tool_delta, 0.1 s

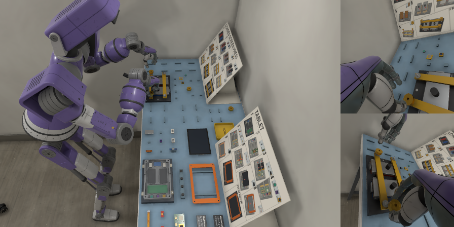R -101 1032 1104, 1 100 -1, 56 0 83, 21, tips 15 30 124, 23 66 125, 6 64 125, -10 43 56. L -113 1000 1313, -1 100 0, -68 -1 -73, 33, tips 15 -23 124, 24 -71 125, 6 -71 125, -10 -40 66. Base. Camera 1112, 0 74 68, 100 0 0

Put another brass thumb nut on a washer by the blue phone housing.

R513511503499501498485t500510498i499493498m501496499r500500500 L500500500500500500499t500500500i500500500m500500500r500500500 B500500500
